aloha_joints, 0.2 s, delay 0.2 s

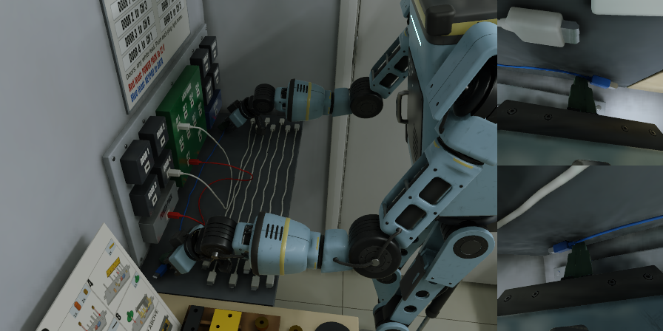R joints 31 9 -5 71 -7 -46 23, 624 -338 820, 74 -19 -64, 25 97 0, 0. L joints 32 11 -6 69 29 -44 -21, 627 266 819, 74 -21 -64, 28 96 0, 0. Torso joints 517. Base. Camera 264 961 1630, 17 -79 -59, -98 -17 -5
[0.552, 0.192, -0.107, 1.202, 0.501, -0.768, -0.370, 0.00, 0.534, 0.163, -0.095, 1.234, -0.120, -0.795, 0.405, 0.00, 0.517, 0.000, 0.000, 0.000]

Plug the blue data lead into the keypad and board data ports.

[0.390, 0.215, -0.087, 1.430, 0.471, -0.825, -0.313, 0.00, 0.387, 0.179, -0.078, 1.441, -0.115, -0.858, 0.407, 0.00, 0.516, 0.000, 0.000, 0.000]
